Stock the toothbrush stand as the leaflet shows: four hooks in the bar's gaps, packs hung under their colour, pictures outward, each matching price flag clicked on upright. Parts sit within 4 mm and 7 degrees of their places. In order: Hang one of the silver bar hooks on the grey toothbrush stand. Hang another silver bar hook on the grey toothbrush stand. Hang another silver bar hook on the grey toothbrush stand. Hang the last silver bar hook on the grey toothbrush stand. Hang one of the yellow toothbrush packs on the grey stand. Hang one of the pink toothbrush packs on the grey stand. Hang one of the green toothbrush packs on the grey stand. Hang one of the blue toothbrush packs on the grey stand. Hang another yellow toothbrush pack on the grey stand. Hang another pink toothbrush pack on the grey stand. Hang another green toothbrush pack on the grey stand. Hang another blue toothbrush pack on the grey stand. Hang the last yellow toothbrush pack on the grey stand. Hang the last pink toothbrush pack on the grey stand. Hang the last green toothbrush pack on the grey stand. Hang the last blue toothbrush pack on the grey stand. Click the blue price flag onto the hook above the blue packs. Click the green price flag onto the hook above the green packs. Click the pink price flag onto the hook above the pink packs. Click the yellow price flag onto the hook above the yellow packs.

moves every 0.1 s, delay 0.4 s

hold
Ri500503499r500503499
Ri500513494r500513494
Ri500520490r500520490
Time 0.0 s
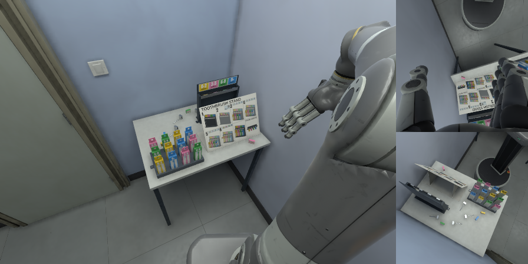C546 R598604358500600500400500498152t500408676i530590678m500590678r470590678e544524276 E499546

Ri500528482r500528482
Ri500522485r500522485
Ri500515489r500515489
Ri500508494r500508494
hold
Rt500501500m500499500
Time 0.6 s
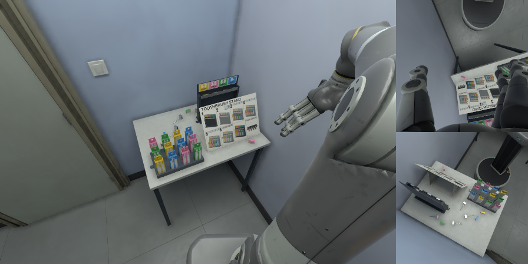C546 R598604358500600500400500498152t500407676i530613666m500590678r470613666e544524276 E499546

R495501500t500509500m500491500
R486502500500499500500t500512500m500488500
R473504501499497500500t500511500m500489500
R461506501498496500500t500509499m500490499
R450508502498495500500t500508499m500489499
R442510502498494500500t500507500m500489500
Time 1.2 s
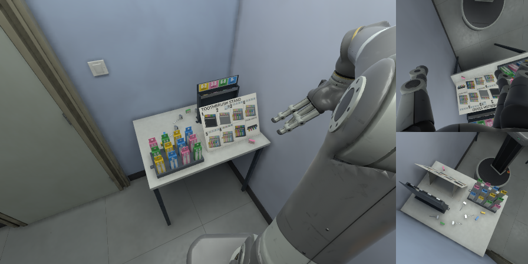C546 R597605358500600500400500498152t500409676i530624658m500588679r470624658e544524275 E499546

R437510502498494500500t500507500m500488500
R437510503498493500500t500507500m500488500
R437511503498493500500t500508500m500488500
R437511502498494500500t500508500m500488500
R437510502498494501500t500508500m500488500
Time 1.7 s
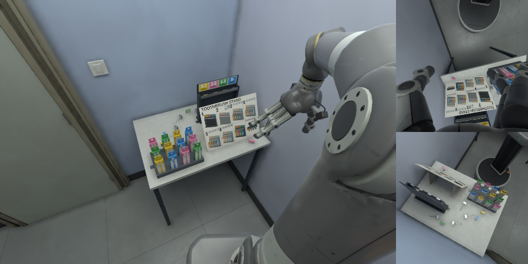C546 R574608358500600497400500490121t500425676i530624658m500569678r470624658e539522269 E499546

R437510502498493501500t500509500m500488500
R438511502499493500500t500509500m500488500
R437511502499494500500t500510500m500488500
R437510502498494501500t500510500m500488500
R437510503498494501500t500510500m500488500
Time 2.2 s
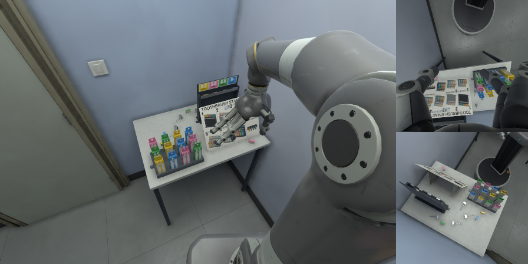C546 R539614359502600493402501478094t500434676i530624658m500551678r470624658e535522268 E499546

R438511503498494500500t500511500m500495500
R437511502498493500500t500511500m500495500
R437511502499493500500t500512500m500497500
R437511503499494500500t500512500
R437510503499494501500t500513500
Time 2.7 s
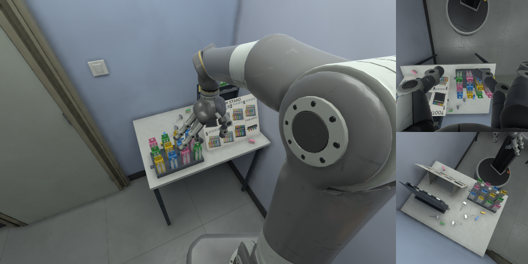C546 R504620360504599490406501466064t500447676i530624658m500534678r470624658e531524277 E499546

R437510502499493501500t500504499i500501499m500494499r500501499
R439511502499494500500t500510497i500498502m500482495r500498502
R442510502499494500500t500504499i500501499m500497499r500501499
R451509502499495500500t500503500i500502498m500505501r500502498
R462507502499496500500
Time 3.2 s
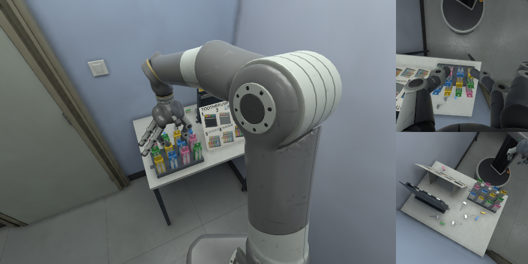C546 R469626362507599487411501455043t500463676i530624658m500529678r470624658e521530294 E499546

R476504502
R488502501500499501500i500503497r500503497
R495500500
hold
hold
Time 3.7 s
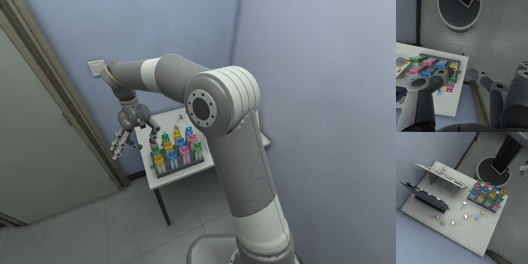C546 R440631362510598485416501446033t500469675i530623659m500526677r470623659e505542308 E499546

hold
hold
hold
hold
B505500499
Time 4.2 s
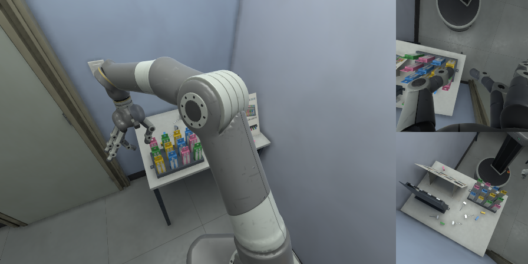C546 R436632363510598485416500445036t500469676i530622659m500528678r470622659e503543310 E499546

B514500497
B523500495
B531500493
B538500491
B546500490
B552499488
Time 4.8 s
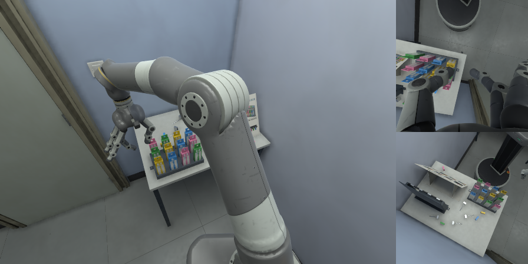C546 R436631363509599486416500445036t500469676i530622659m500528678r470622659e503543311 E499546

B558499487
B562499488
B565499487
B567499486
B568499486
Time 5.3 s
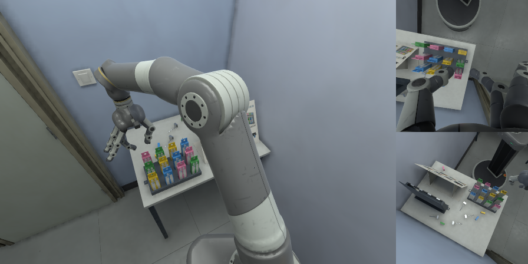C546 R436632363509599486416500445036t500469676i530622659m500528678r470622659e503543310 E499546

B569499485
B567499485
B564499487
B560499488
B556499488
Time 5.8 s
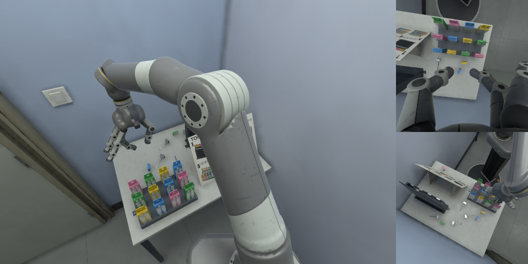C546 R436632363509598485416500445036t500469676i530622659m500528678r470622659e503543310 E499546

B550499490
B543500492
B535500493
B527500493
B519500495
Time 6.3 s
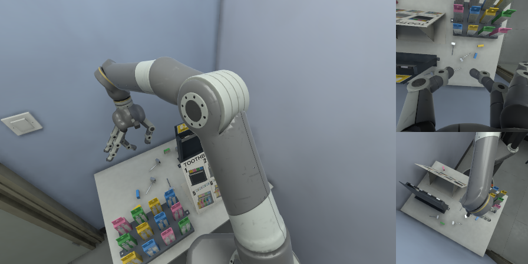C546 R436632363509598485416500445036t500469676i530622659m500528678r470622659e503543310 E499546

B510500498
hold
hold
hold
hold
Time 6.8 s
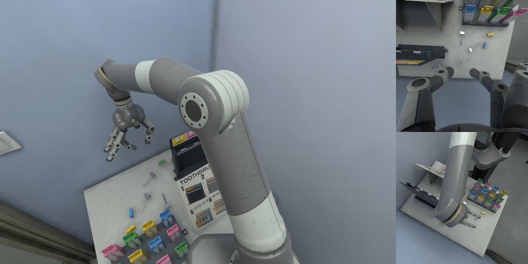C546 R436632362509598485416500445036t500469676i530622659m500528678r470622659e503543309 E499546

E502502
E514518
E535543
E552565
E555569
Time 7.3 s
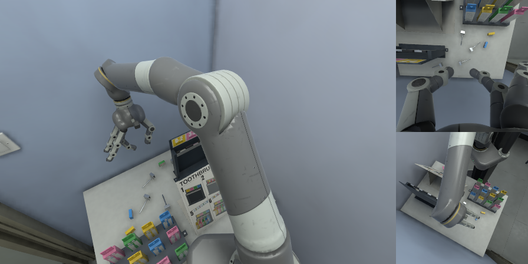C546 R436632363509598485416500445036t500469676i530622659m500528678r470622659e503543310 E499546

E541551
hold
hold
hold
hold
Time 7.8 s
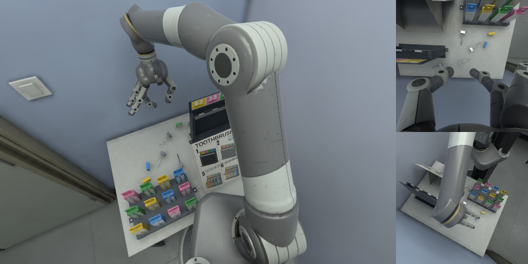C559 R462627375507598484408500461036t500469676i530622659m500528678r470622659e518538311 E509559

hold
hold
R499507497501503501500
R497516495503506501500
R495527491506509502500
R493537488509513503500
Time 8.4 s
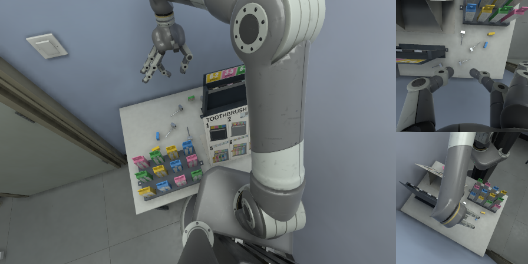C564 R473625379505598483405500469036t500469676i530622659m500528678r470622659e524537311 E514564

R492546485511517503500
R490552483512519502500
R489553483513519501500
R489552483513518501500
R490549483512517501500
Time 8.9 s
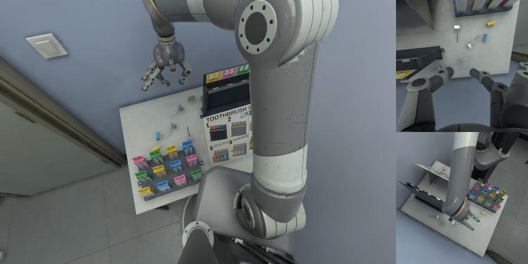C564 R470640375500600493401500486036t500469676i530622659m500528678r470622659e525534308 E514564

R491547484512516500500
R491545486511515499500
R491542487511514498500
R493540488510513497500
R494536490509510497500
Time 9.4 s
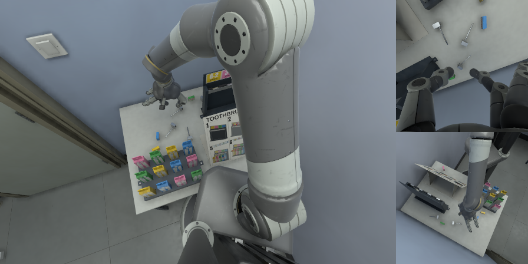C564 R464668367501599515402498521036t500469676i530622659m500528678r470622659e516534303 E514564

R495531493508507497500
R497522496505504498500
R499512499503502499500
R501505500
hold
